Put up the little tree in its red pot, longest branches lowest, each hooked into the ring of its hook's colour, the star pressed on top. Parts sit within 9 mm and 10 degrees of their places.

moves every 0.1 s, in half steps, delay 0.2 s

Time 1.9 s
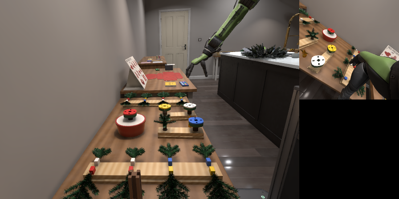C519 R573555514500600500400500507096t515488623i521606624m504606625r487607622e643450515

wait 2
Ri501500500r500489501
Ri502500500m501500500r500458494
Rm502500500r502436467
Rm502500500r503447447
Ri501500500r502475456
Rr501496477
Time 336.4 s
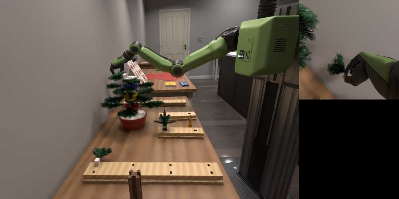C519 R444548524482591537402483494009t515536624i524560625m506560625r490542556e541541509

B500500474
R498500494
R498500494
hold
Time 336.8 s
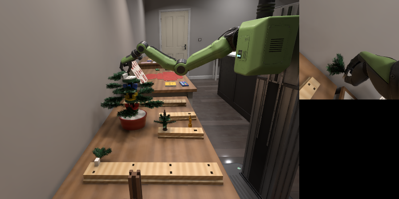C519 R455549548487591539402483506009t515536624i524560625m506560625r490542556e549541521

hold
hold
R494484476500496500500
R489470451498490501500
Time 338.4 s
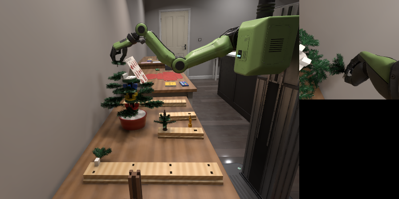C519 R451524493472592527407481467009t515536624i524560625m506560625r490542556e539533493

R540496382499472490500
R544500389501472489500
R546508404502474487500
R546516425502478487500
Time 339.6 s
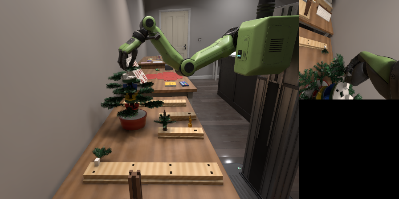C519 R470528452480596519425498434009t515536625i524559625m506559625r490543556e543534468

hold
R509506519503502497500
R516514536505502496500
R517524538505502496500
R514526528502502499500
R508520515
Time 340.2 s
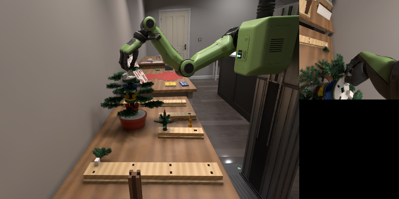C519 R471529455482596521424500434009t515536625i524559625m506559625r490543556e544536470

R501512504
R500512500
R500514500
R500510500
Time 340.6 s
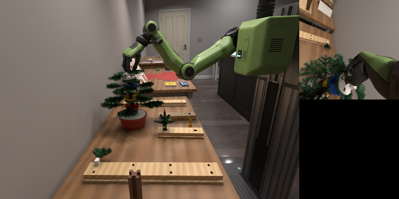C519 R473534459482596522424501435009t515536625i524559625m506559625r490543556e545540472

hold
hold
hold
hold
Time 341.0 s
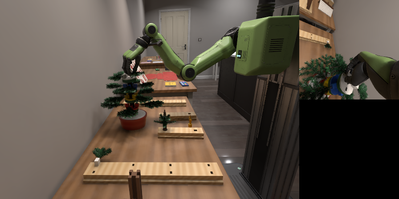C519 R473536459482596522424501435009t515536625i524559625m506559625r490543556e546541472

hold
hold
R500506500
R501510502
R501512502
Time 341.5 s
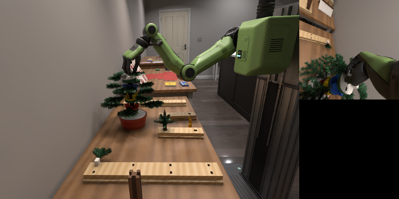C519 R473536459482596522424501435009t515536625i524559625m506559625r490543556e546541472

R500510500
R500506500
Rt501516495i498492497m500493497
Rt500505498i499497499m500497499
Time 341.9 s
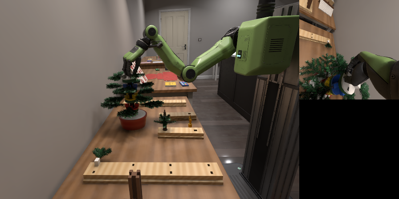C519 R473538459482596522424501435009t515536625i524559625m506559625r490543556e547543472

Rt500499500i500501500m500501500
Rt500498500i501502500m500502500
Rt500497500i501504500m500504500
Rt500496500i500504500m500504500
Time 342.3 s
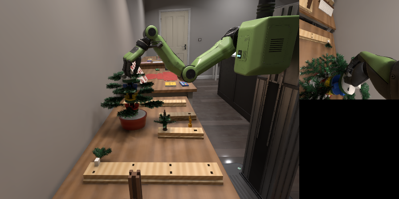C519 R473538459482596522424501435012t515534625i524560625m506560626r490543556e547543472

Rt500493500i500506500m500506500r500498504
Rt500495500i500503500m500503500r500499505
Rm500502500r500499505
Rr500499505
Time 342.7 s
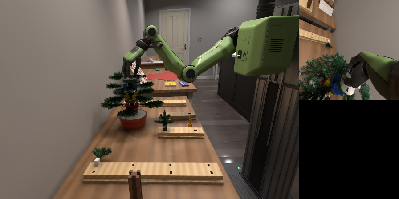C519 R473538459482596522424501435022t515528625i524566625m506566625r490542558e547543472

R500498500r500499505
R500488500r500499504
R500478500
R500472500
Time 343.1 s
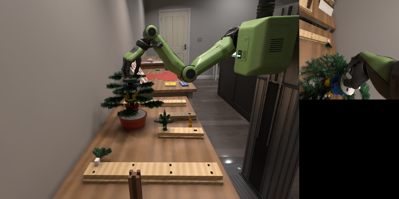C519 R473538459482596522424501435025t515527625i524566625m506566625r490541564e547543472

R498472501500500500500i500501501m500501500
R494470511499506498500i500501501
R486470526497514497500i500501500
R476478545495524497500
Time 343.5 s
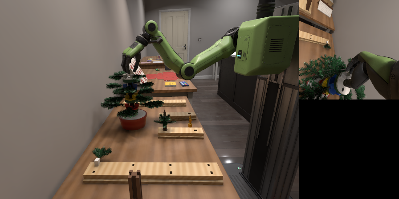C519 R473532459482596523423501436025t515527625i524567626m506567625r490541566e545540472

R468488563492534497500
R464492571490538498500
R463490573490538501500
R466490564490532504500
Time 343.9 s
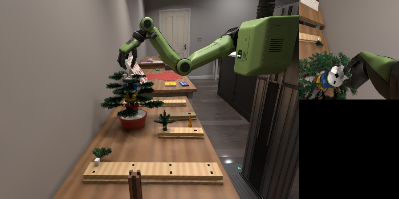C519 R468528470490597521412501452026t515527625i524567625m506567626r490541566e541534478

R474492552491526505500
R485494532495516504500
hold
hold
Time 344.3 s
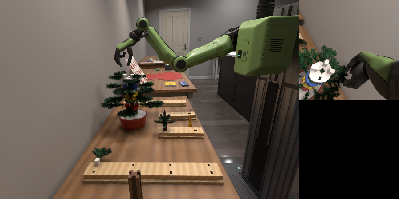C519 R462526482491598516404496472026t515527625i524567625m506567626r490541566e539531486

hold
B500500502
B500500508
B500500518
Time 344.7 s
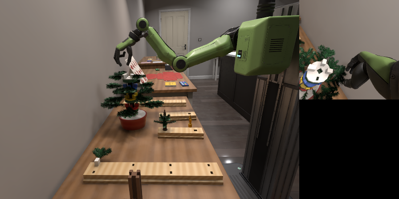C519 R461526482491598516404496473026t515527625i524567625m506567626r490541566e539531487

B500500529
B500500538
R500500497 B500500547
R500500497 B500500554
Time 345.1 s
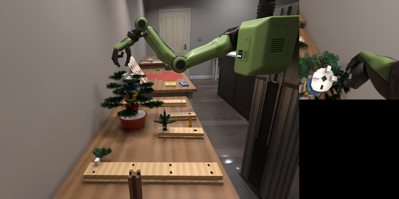C519 R460526472490598515406496467026t515527625i524567625m506567626r490541566e537531483

B500500562
R500500497500500500500 B500500568
B500500574
B500500578
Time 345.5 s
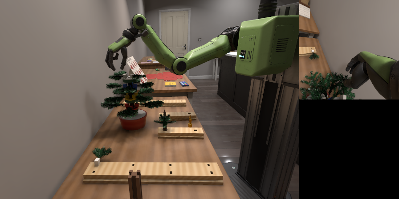C519 R459526442488598513412496452026t515527625i524567625m506567626r490541566e533531467

B500500581
B500500583
R502498499 B500500584
B500500584
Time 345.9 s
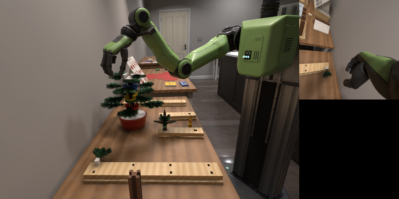C519 R465526401485598510425496433026t515527625i524567625m506567626r490541566e532531443

B500500584
B500500580
R500500500 B500500576
B500500571
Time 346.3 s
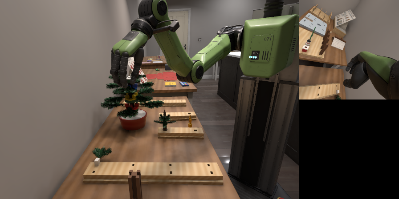C519 R483526360483598506444496417026t515527625i524567625m506567626r490541566e537531417

B500500566
B500500559
B500500552
R500500503 B500500543
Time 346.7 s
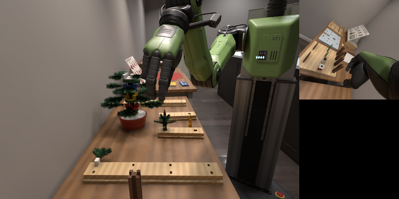C519 R504526331482598503462496408026t515527625i524567625m506567626r490541566e546531397

B500500534
B500500525
B500500515
R498500501
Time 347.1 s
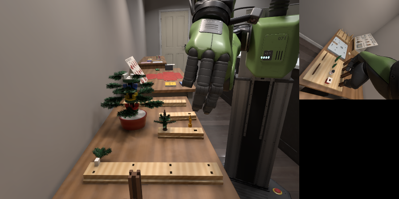C519 R519526316482598501473496404026t515527625i524567625m506567626r490541566e554531385

hold
hold
hold
hold
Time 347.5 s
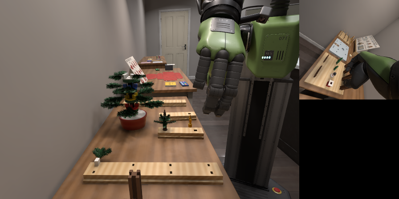C519 R521526314482598501475496403026t515527625i524567625m506567626r490541566e556531383

R483516507500508497500
R462534515500518494500
R443552523499528490500
R434560528499532490500
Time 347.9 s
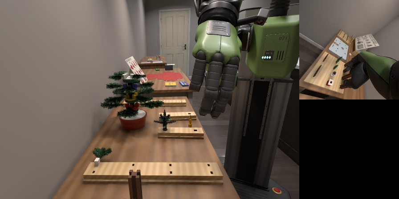C519 R519528315483599501471496404026t515527625i524567625m506567626r490541566e555531384

R428568534499536490500
R425570539498538489500
R422572545496540490500
R423572549498540491500
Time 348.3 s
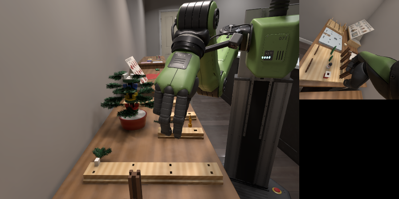C519 R505541321491600504449499414026t515527625i524567625m506567626r490541566e549537390

R424572553496540493500
R427570556496540495500
R427568559496538495500
R427566562495538497500
